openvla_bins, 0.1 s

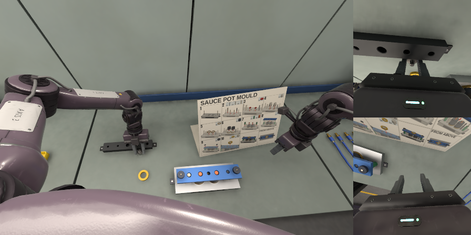R 407 124 588, 0 59 81, 88 -38 28, 44. L -186 172 745, 4 87 49, 100 -7 4, 29. Base. Camera 1584, 0 -58 -81

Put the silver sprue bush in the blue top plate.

128 128 128 128 128 128 102 128 128 128 128 128 128 37 128 128 128
